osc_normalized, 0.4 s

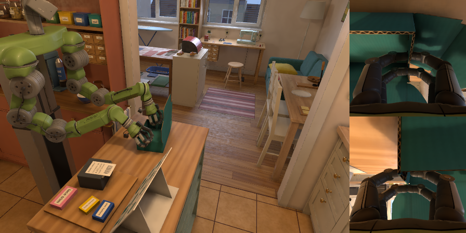R 610 -66 62, 76 0 -64, 0 100 0, 8, tips 19 -12 130, 18 12 130, -18 5 126, -18 -5 127. L 602 152 45, 40 0 -92, 1 100 0, 0, tips 19 9 131, 18 -6 129, -18 -5 129, -18 5 128. Base. Camera 883 -1008 808, -13 85 -51, 98 17 3

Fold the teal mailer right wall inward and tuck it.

[0.001, -0.021, 0.000, 0.000, 0.000, 0.000, 1.00, 0.000, 0.000, 0.000, 0.000, 0.000, 0.000, 0.000, 0.000, 0.000, 0.000, 0.000, 0.000, 0.000, 0.000, 0.000, 0.000, 0.000, 0.000, 1.00, 0.000, 0.000, 0.000, 0.000, 0.000, 0.000, 0.000, 0.000, 0.000, 0.000, 0.000, 0.000, 0.000, 0.000, 0.000]
